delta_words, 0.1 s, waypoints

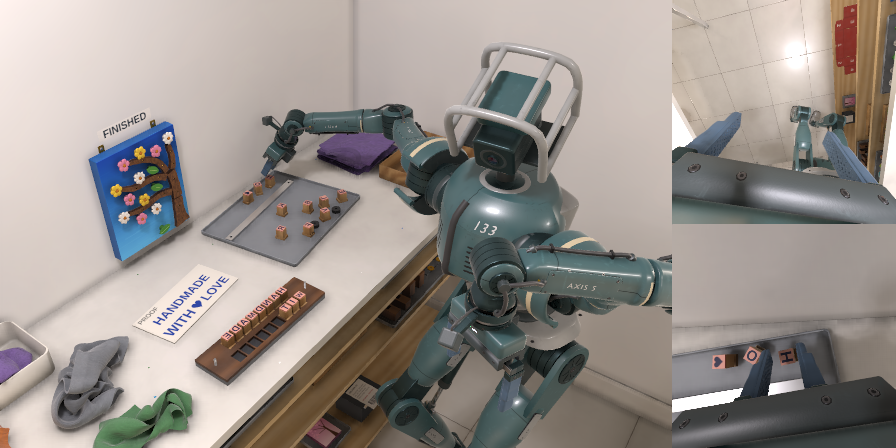R -224 1059 1755, -45 86 22, 44 0 90, 33. L 202 763 664, 0 100 0, -48 0 88, 110. Base. Camera 1927, -1 59 81, 100 1 0

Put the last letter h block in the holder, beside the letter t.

R right 2 down 6 L up 1 B500500500
